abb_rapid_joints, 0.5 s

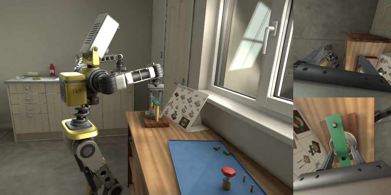R joints 100 4 -106 61 107 -82 -11, 526 -2 185, 0 -1 -100, -91 42 0, 52. L joints 120 69 -107 93 101 -100 79, 430 400 281, 0 0 -100, 83 -56 0, 110. Torso joints 426. Base. Camera -328 -1094 546, 56 79 -24, 82 -57 3
T_ROB_R: MoveAbsJ [100.5,3.7,-106.2,60.7,106.9,-82.3,-10.9], vmax, fine, tool0;
T_ROB_R: g_MoveTo 51.6;
T_ROB_L: MoveAbsJ [119.6,68.9,-107.2,92.7,100.9,-99.8,79.0], vmax, fine, tool0;
T_ROB_L: g_MoveTo 110.0;
Set_torso [426.1];
Set_base [0.0,0.0,0.0];

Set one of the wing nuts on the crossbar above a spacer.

T_ROB_R: MoveAbsJ [107.4,14.3,-105.9,70.5,105.5,-85.3,-21.5], vmax, fine, tool0;
T_ROB_L: MoveAbsJ [119.6,68.8,-107.2,92.6,100.9,-99.8,79.0], vmax, fine, tool0;
Set_base [-0.2,-0.1,0.0];
